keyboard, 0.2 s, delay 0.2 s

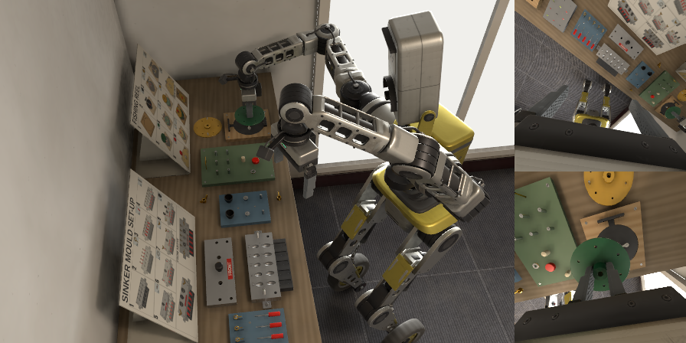R -67 1226 1342, 0 100 -1, -7 1 100, 23. L 52 863 735, 0 100 0, -50 0 86, 110. Base. Camera 2166, -2 76 65, 100 3 0

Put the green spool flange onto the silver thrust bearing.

R> a1 f9 w7 q1 x23
